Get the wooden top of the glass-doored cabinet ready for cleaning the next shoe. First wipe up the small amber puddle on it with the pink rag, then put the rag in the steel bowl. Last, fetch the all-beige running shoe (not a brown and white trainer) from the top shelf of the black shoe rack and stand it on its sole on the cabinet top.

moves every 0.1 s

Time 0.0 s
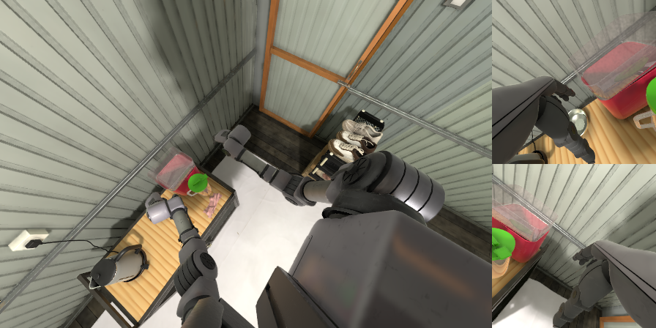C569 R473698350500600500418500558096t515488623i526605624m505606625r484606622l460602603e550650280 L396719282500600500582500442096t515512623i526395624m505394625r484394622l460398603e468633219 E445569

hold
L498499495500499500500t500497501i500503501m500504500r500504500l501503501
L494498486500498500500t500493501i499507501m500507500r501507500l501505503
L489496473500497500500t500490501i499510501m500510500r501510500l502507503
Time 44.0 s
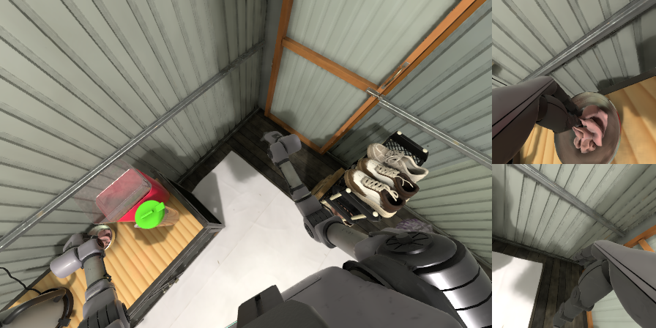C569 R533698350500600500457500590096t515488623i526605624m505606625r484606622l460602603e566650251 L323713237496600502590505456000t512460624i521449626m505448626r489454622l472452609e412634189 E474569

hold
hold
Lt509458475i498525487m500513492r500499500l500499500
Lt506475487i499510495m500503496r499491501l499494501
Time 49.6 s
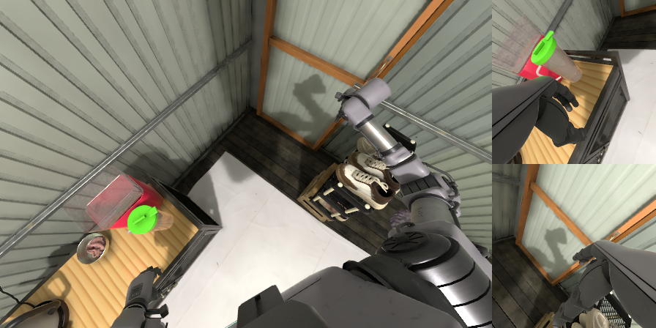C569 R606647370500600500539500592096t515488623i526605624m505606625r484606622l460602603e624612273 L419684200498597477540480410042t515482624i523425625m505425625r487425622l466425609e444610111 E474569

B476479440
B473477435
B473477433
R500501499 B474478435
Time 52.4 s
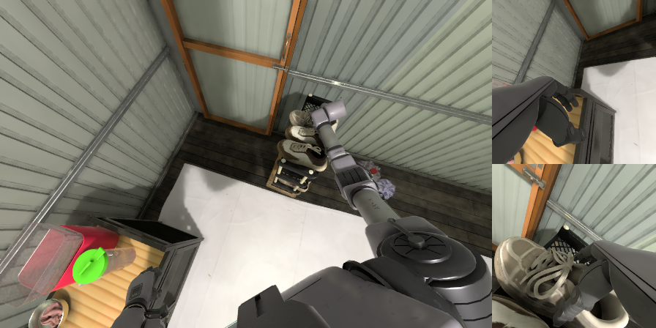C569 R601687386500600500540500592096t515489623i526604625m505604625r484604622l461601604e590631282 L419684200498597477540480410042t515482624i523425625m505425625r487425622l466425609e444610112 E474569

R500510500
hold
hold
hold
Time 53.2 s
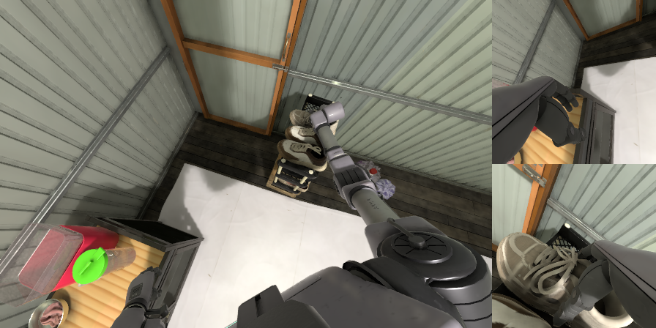C569 R601689386500600500540500592096t515489624i526604625m505604625r484604622l461601604e589631282 L419684200498597477540480410042t515482624i523425625m505425625r487425622l466425609e444610112 E474569

R500500501
hold
hold
hold
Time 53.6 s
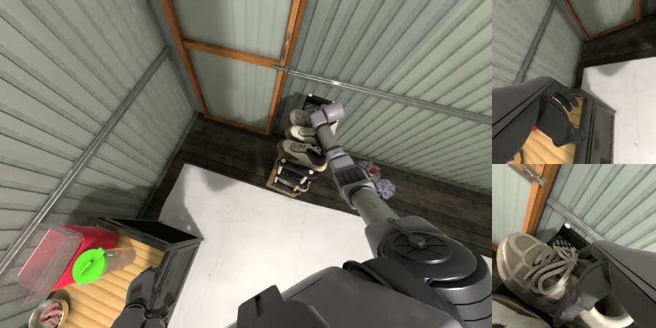C569 R601689386500600500540500592096t515489624i526604625m505604625r484604622l461601604e589631282 L419684200498597477540480410042t515482624i523425625m505425625r487425622l466425609e444610112 E474569

Rt500499500i499495501m500497500r500497500l500499501
Ri499493501m500495500r500495500l500498501
Rm500495500
Ri500496500m500495500r500495500l501497502
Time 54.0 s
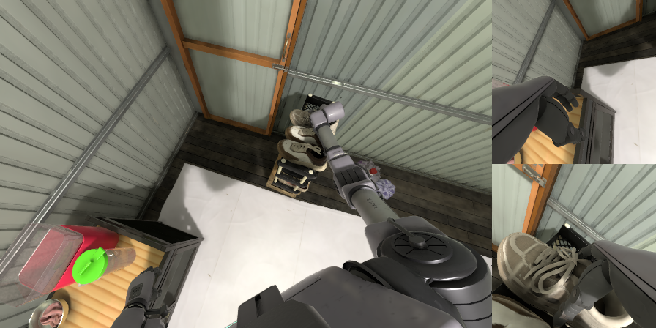C569 R601689386500600500540500592095t515488623i525597626m505599625r484600622l461598606e589631283 L419684200498597477540480410042t515482624i523425625m505425625r487425622l466425609e444610112 E474569

Ri500497499m500495500r500495500l501495502
Ri500497499m500495500r500495500
Ri500496500m500495500r500495500l500498501
Ri499494500m500495500r500495500l500498501
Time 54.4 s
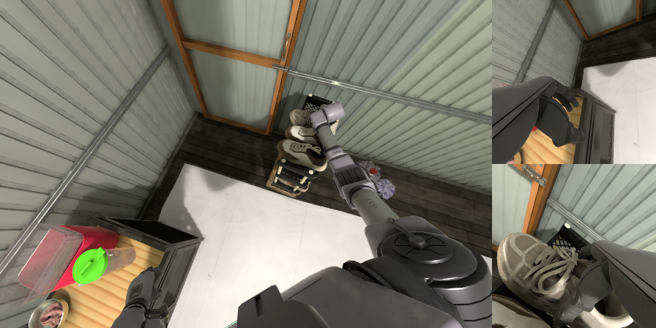C569 R601689387500600500540500592089t515489623i525593625m505593625r485593622l462594607e589631283 L419684200498597477540480410042t515482624i523425625m505425625r487425622l466425609e444610112 E474569

Ri500498500m500495500r500495500l501496502
Rm500495500r500495500l501497501
Ri500501500m500495500r500495500l501496501
Rm500495500r500495500l501496501
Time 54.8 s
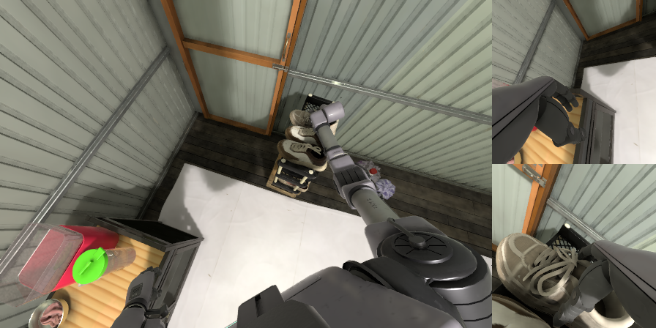C569 R601689387500600500540500592086t515488623i525592625m505587625r486587622l463589609e589631283 L419684200498597477540480410042t515482624i523425625m505425625r487425622l466425609e444610112 E474569

Rm500495500r500495500l501493501
Rt500513503i500494501m500498500r500497500l501495500
Rt501532504i499485500m500494499
Rt501549501i498477499m500490498
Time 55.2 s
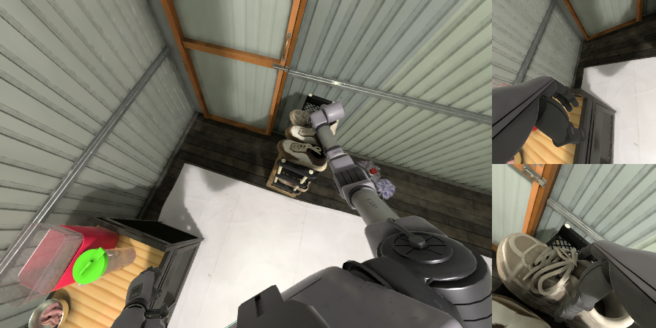C569 R601689386500600500540500592077t515496625i524590626m505587625r486585622l464583609e589631282 L419684200498597477540480410042t515482624i523425625m505425625r487425622l466425609e444610112 E474569

R501496500t502549498i498474497m500486497r501492499l500501500
R500488500i498472497m500484497
R500478501i498473497l500499500
R501472501r501491499
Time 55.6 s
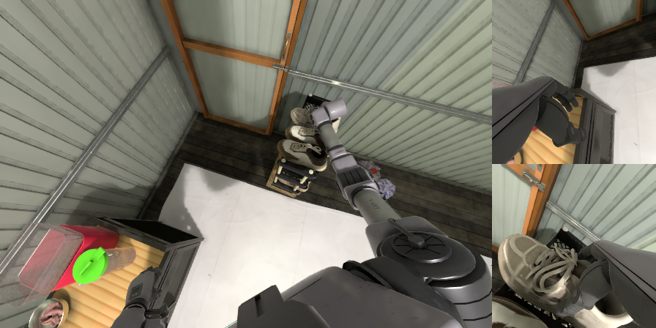C569 R601683386500600500540500592072t514500626i524588626m505585625r486584621l464583609e591631282 L419684200498597477540480410042t515482624i523425625m505425625r487425622l466425609e444610112 E474569

R501464501
R500456500
R500452501
R501452501
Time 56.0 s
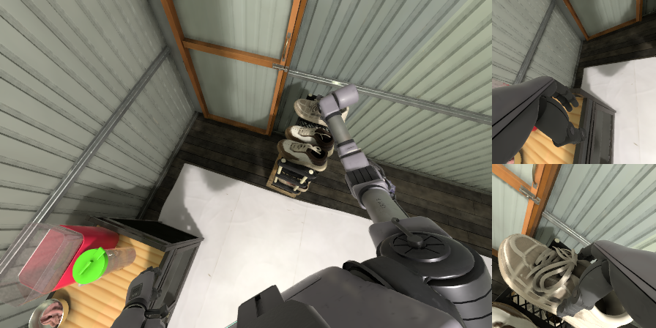C569 R601664386500600500540500592072t514500626i524588625m505585625r486583621l465582609e597628282 L419684200498597477540480410042t515482624i523425625m505425625r487425622l466425609e444610112 E474569

R496453498
R489456494500499500500t504543497r500491500
R478465488500498500500
R468479482500497500500
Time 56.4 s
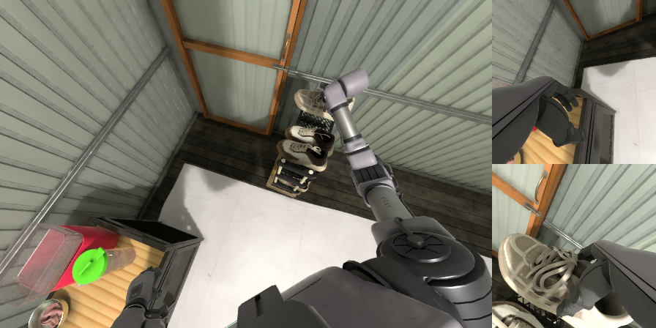C569 R595647382500600501538499592072t515500626i524588625m505585625r486583622l465582609e601625283 L419684200498597477540480410042t515482624i523425625m505425625r487425622l466425609e444610112 E474569

R461488478499497500500
R458491477499496501500
R459491478500496501500
R459491477500496500500
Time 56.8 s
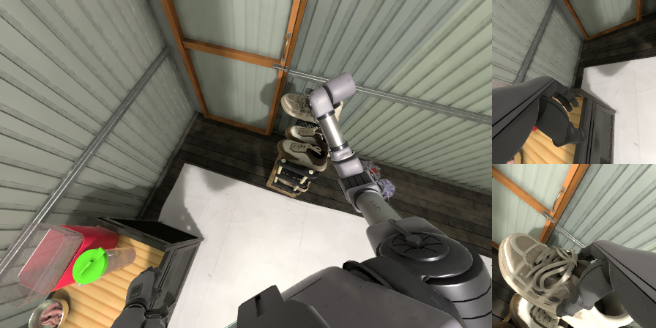C569 R577643372500600501533499594072t515500626i524588625m505585625r486583622l465582609e593632280 L419684200497597477540480410042t515482624i523425625m505425625r487425622l466425609e444610112 E474569

R459491477499496500500
R458490477499496500500
R458490478500496500500
R460491479500497500500t503542497i498474497
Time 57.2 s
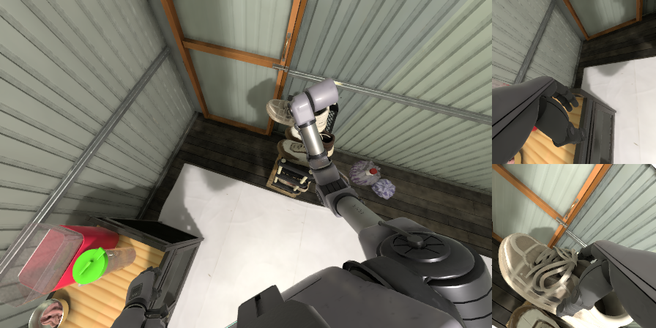C569 R559639362500600501528499596072t515500626i524588625m505585625r486583622l465582609e576638277 L419684200497597477540480410042t515482624i523425625m505425625r487425622l466425609e444610112 E474569

R465492481499497501500
R474494486
R486496492499499500500
R494498497500499500500
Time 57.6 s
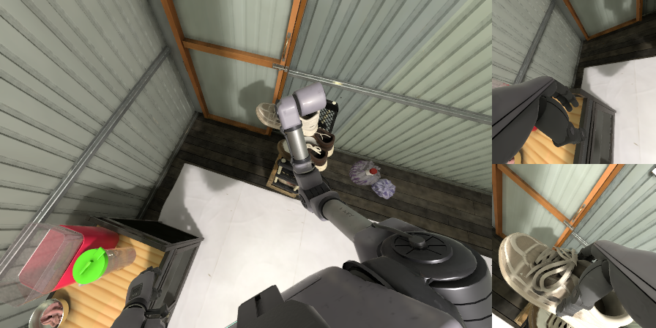C569 R549637357500600500525500597071t515500626i524588625m505585625r486582622l465582609e562641274 L419684200497597477540480410042t515482624i523425625m505425625r487425622l466425609e444610112 E474569

hold
hold
hold
B500501502
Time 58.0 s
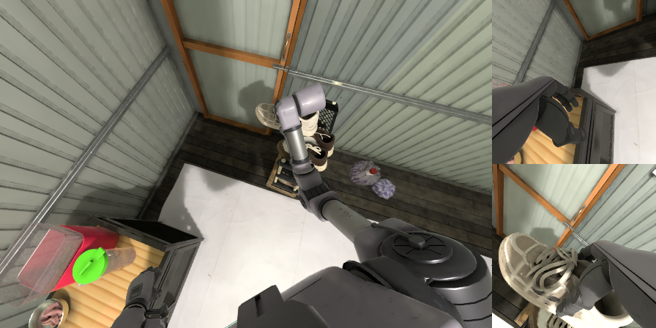C569 R549637357500600500525500597071t515500626i524588625m505585625r486582622l465582609e562641273 L419684200498597477540480410042t515482624i523425625m505425625r487425622l466425609e444610112 E474569

B499503507
B497507514
B495511521
Rt502541497i498474497m500487498r500492499 B494514528
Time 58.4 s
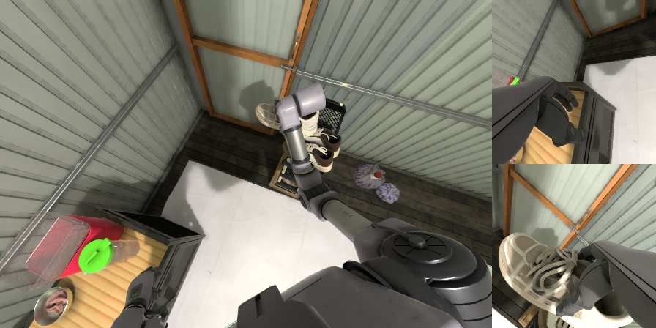C569 R549637357500600500525500597071t515500626i524588625m505585625r486582622l465582609e563641274 L419684200498597477540480410042t515482624i523425625m505425625r487425622l466425609e443610114 E474569

B492517536
B490520542
B489523548
B488526553
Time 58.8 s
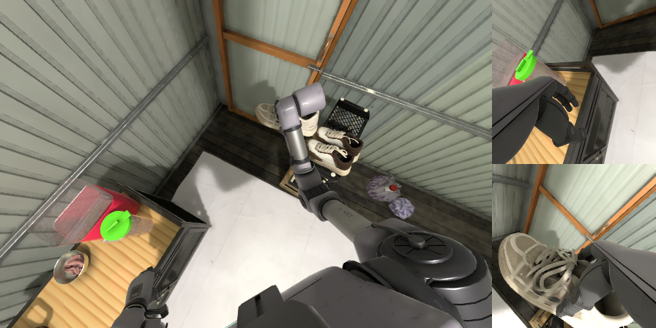C569 R549637357500600500525500597071t515500626i524588626m505584625r486582622l465582609e564641274 L419684200498597478540480410042t515482624i523425625m505425625r487425622l466425609e443610115 E474569

B487528559
B485530563
B484532568
B483535573
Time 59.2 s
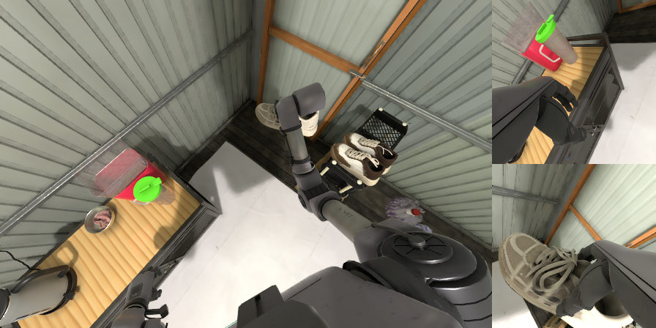C569 R549637357500600500525500597071t515500626i524588626m505584625r486582622l465582609e565641274 L419684200498597478540480410042t515482624i523425625m505425625r487425622l466425609e443610116 E474569

B482536577
B480538580
B480538580
Rt502540497i498474497r500493499 B480538581
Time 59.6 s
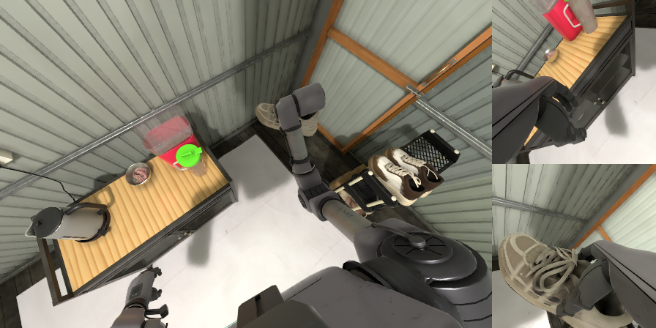C569 R549638357500600500525500597071t515500626i524588626m505584625r486582622l465582609e565641274 L419684200498597478540480410042t515482624i523425625m505425625r487425622l466425609e443610116 E474569

B480538581
B480539582
B480539584
B481539582
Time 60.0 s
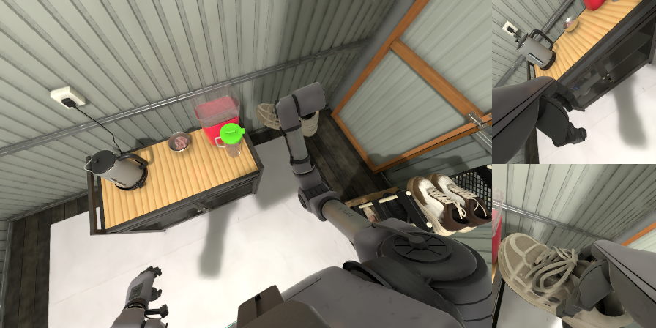C569 R549638357500600500525500597072t515499625i524587626m505584625r486582622l465582609e565641274 L419684200498597478540480410042t515482624i523425625m505425625r487425622l466425609e443610116 E474569

B481538580
B481536577
B482535575
B484533570
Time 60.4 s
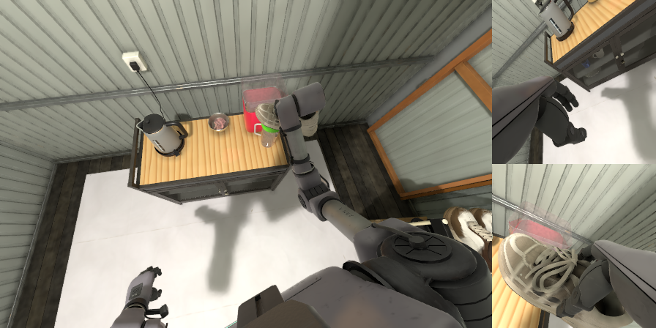C569 R549638357500600500525500597072t515499625i524587626m505584625r486582622l465582609e565641274 L419684200498597478540480410042t515482624i523425625m505425625r487425622l466425609e443609116 E474569

B485532566
B485530562
B487526555
B489523550
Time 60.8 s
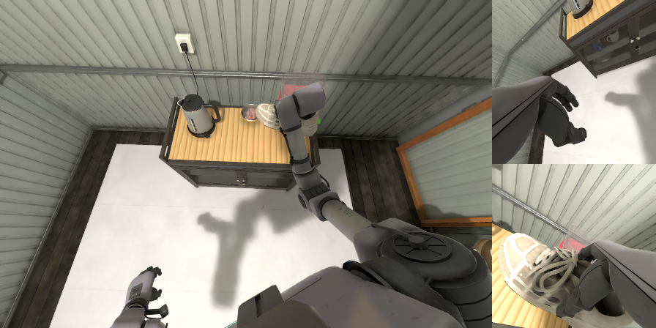C569 R549638357500600500525500597072t515499625i524587626m505584625r486582622l465582609e564641274 L419684200498597478540480410042t515482624i523425625m505425625r487425622l466425609e443609115 E474569

B490521544
Rt502540498i499475497m500488498r500494500 B492518537
B493515531
B495511524
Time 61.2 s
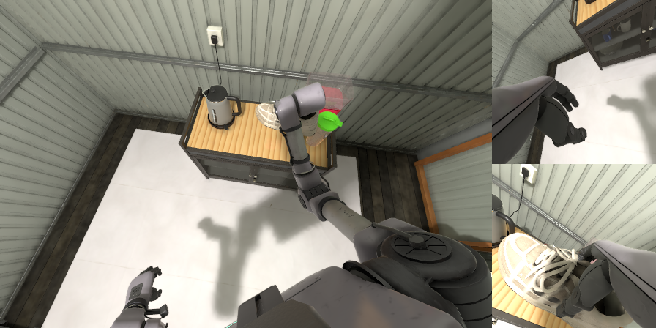C569 R549638357500600500525500597072t515499625i524587626m505584625r486582622l465582609e563641274 L419684200498597478540480410042t515482624i523425625m505425625r487425622l466425609e444610113 E474569

B497508516
B498505509
hold
hold
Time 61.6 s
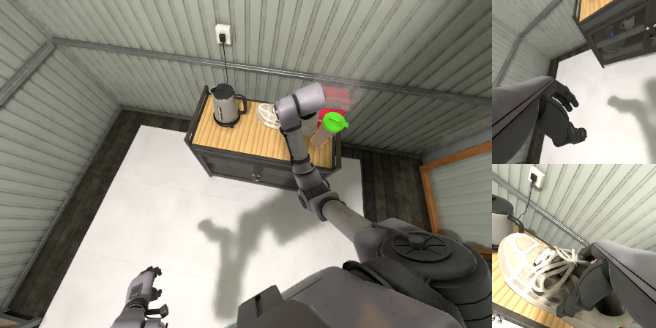C569 R549638357500600500525500597072t515499625i524587626m505584625r486582622l465582609e561641274 L419684200498597477540480410042t515482624i523425625m505425625r487425622l466425609e444610112 E474569

hold
hold
hold
hold
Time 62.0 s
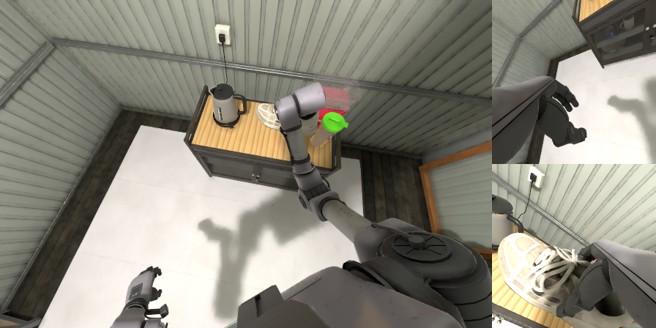C569 R549637357500600500525500597072t515499625i524587626m505584625r486582622l465582609e562641274 L419684200498597477540480410042t515482624i523425625m505425625r487425622l466425609e444610112 E474569

hold
R500507503
R500516506
R501527509500499500500
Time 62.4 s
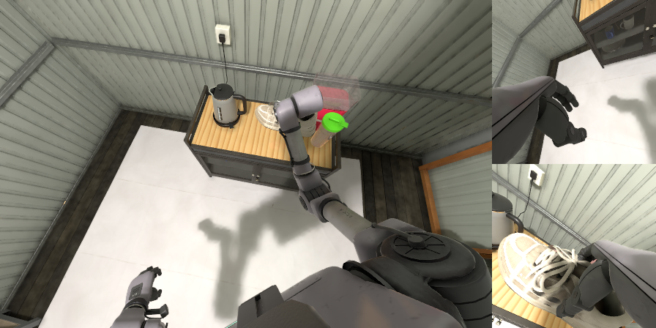C569 R549642359500600500525500597072t515499625i524587626m505584625r486582622l465582609e562642273 L419684200498597477540480410042t515482624i523425625m505425625r487425622l466425609e444610112 E474569

R501537512
R500544514500499500500
R500546515500498500500
R500546515
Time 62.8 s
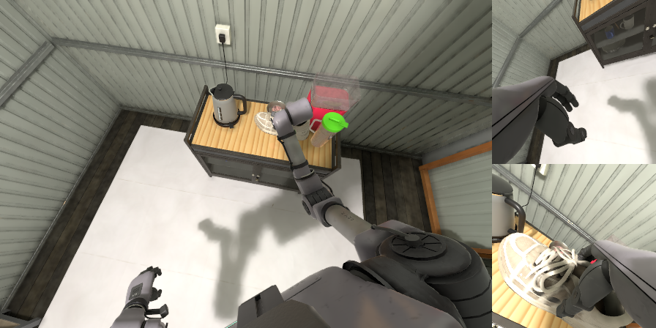C569 R549662365500600499522501597072t514499625i524587626m505584625r486582622l465582609e565644269 L419684200498597477540480410042t515482624i523425625m505425625r487425622l466425609e444610112 E474569

R501546515501499500500
R500546515501499500500
R500547516500499500500
R500546515500499500500
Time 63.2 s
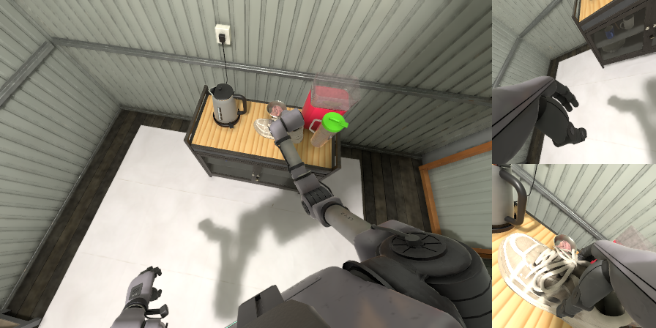C569 R550683371500600499521501598072t514499625i524587626m505584625r486582622l465582609e565644269 L419684200498597477540480410042t515482624i523425625m505425625r487425622l466425609e444610112 E474569

R500545512501499500500
R500544508t503541498i499476498r499494499
R500541504
R499536502
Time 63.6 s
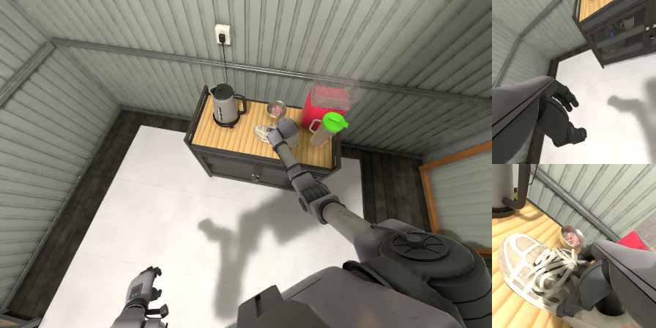C569 R550702374500600499520500598072t515499625i524587626m505584626r486582622l465582609e562642271 L419684200498597477540480410042t515482624i523425625m505425625r487425622l466425609e444610112 E474569

R499530501i499475498m500488499r499493500
R499523501i499475497r499493500
R500516501i499475497r499493500
R500512501i499475497r499494499
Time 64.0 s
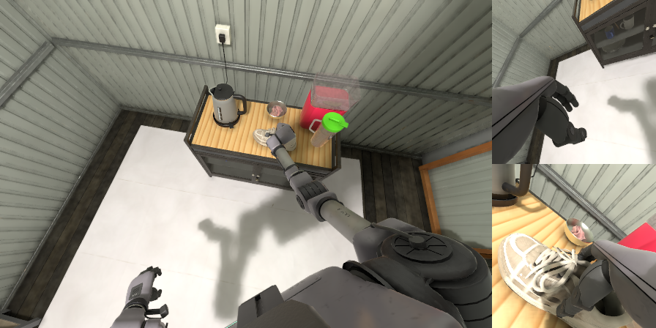C569 R550712374500600500520500598072t515499625i524587626m505584626r486582622l465582609e559641273 L419684200498597477540480410042t515482624i523425625m505425625r487425622l466425609e444610112 E474569

R500511501i499476497r499494499
R500506500500499500500i499476497r499494499
Ri499476498m500489498r499496500
Ri499477498r499497500
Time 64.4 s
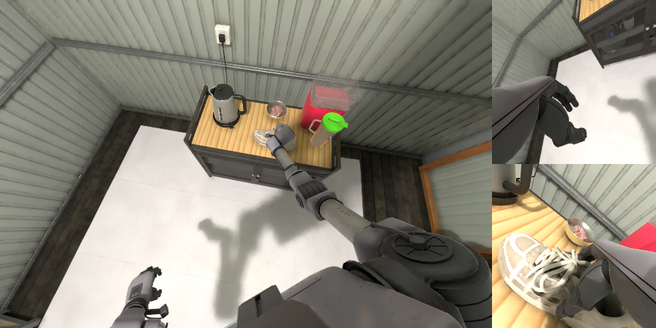C569 R550713375500600501519499598072t515498625i524587626m505584626r486582622l465582609e559641274 L419684200498597477540480410042t515482624i523425625m505425625r487425622l466425609e444610112 E474569

Ri499477498r499497500
R500505498t502531500i499482499m500492499r499497500
R500503498t500511501i500494500m500497500r500499500
R500501498t500499500i500501500m500501500r500501500
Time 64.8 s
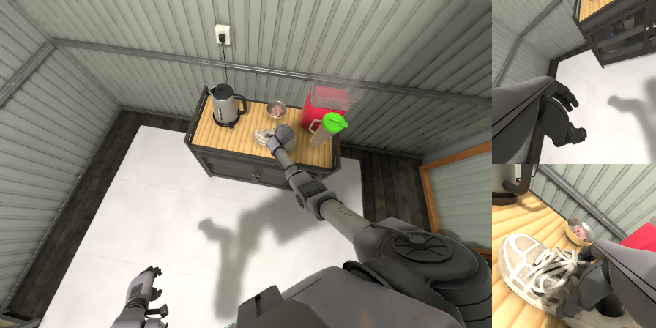C569 R550713375500600501520499598074t515497625i524588626m505584626r486583622l465582609e559641274 L419684200498597477540480410042t515482624i523425625m505425625r487425622l466425609e444610112 E474569

Rl500501500
R500501498r500501500l500502500
Rt500501501i500500501m500501500r500501500
Rt500501500i500502500m500502500r500503500l499503500
